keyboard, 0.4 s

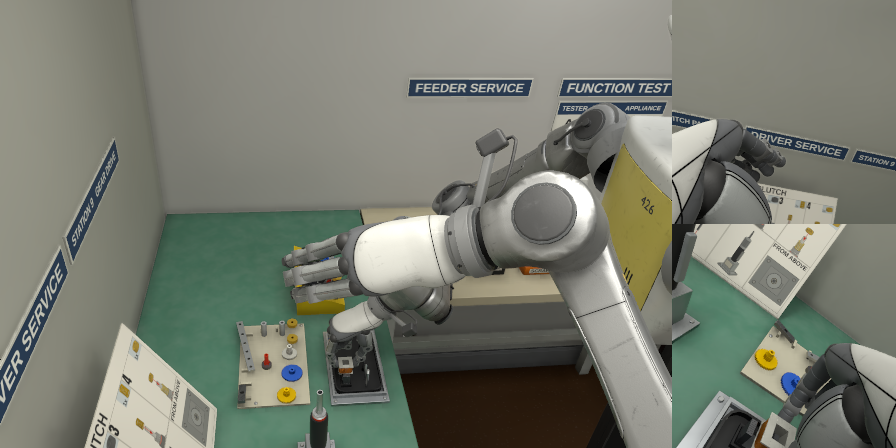R 56 921 827, -3 100 -1, -100 -3 -8, 14, tips 15 30 134, 17 70 135, 7 49 68, -11 47 60. L 26 382 495, -32 67 67, 91 3 41, 104, tips 9 10 133, 25 -112 135, 7 -113 135, -11 -113 131. Camera 1776, 2 56 83, 100 -4 0

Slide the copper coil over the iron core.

R> f5 s1 x14 thumb -1 0 -1
